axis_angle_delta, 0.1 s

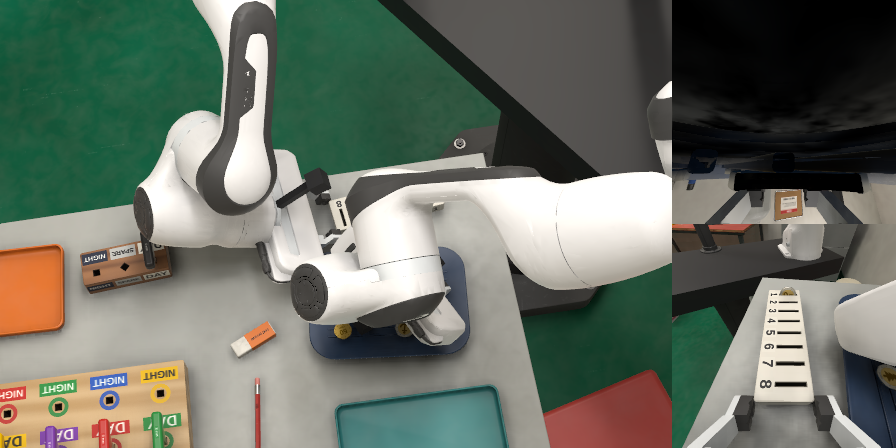R 539 24 22, -76 38 -53, 44 90 0, 49. L 492 191 21, -66 10 -74, -14 -99 0, 31. Camera 938 588 1465, -25 -34 -90, -75 66 -4

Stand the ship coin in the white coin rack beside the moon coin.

right position: -0.1 0.0 -0.1; rotation: -0.06 -0.93 0.37 0.1; gripper: 4.1
left position: 0.0 0.0 -0.1; rotation: 0.07 -1.00 -0.03 0.1; gripper: 2.3
